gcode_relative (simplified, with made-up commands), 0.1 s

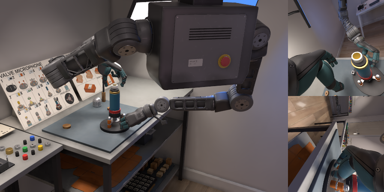R 356 169 37, 67 40 -62, -50 87 2, 4, tips 14 33 124, 15 60 125, 6 44 74, -10 40 66. L 500 187 209, -1 1 -100, 11 99 1, 64, tips 15 -8 125, 24 -87 125, 6 -86 125, -10 -40 65. Base. Camera -975 498 738, 89 -28 -37, -29 -96 3

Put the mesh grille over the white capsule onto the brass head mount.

T1 G91 G1 X0.0 Y0.0 Z0.0 A0.0 B0.0 C0.0 S2.9
T2 G91 G1 X7.9 Y-1.1 Z-5.0 A-0.2 B-0.1 C4.1 S65.5
